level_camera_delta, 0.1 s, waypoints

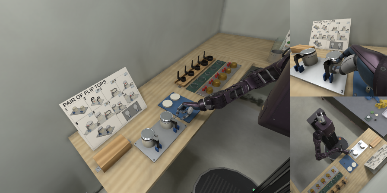R 113 620 528, -64 67 -37, -66 -24 71, 6, tips 12 26 105, 13 53 105, 5 36 62, -8 34 55, -18 33 49. Base. Camera 1512, -8 65 75, 99 12 0

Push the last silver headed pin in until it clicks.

R490501489500500501499t500500500i500500500m500500500r500500500l500500500 B500500500
